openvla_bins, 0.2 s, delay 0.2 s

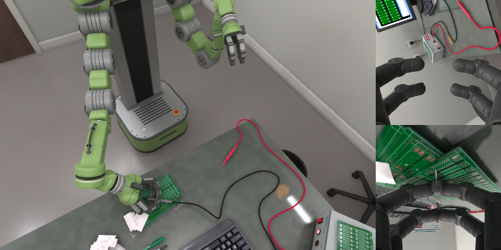R -107 255 834, 68 46 57, 10 -83 55, 5, tips 18 -11 130, 18 9 130, -18 6 129, -18 -6 129. L 186 -230 891, 18 97 -14, 17 11 98, 32, tips 18 24 131, 18 -24 131, -18 -24 131, -18 24 131. Camera 865, 3 -55 -84

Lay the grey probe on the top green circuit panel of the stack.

128 128 128 128 128 128 18 128 126 128 128 129 128 128 129 128 128 127 128 128 128 128 128 128 128 66 128 128 128 128 128 128 128 128 128 128 128 128
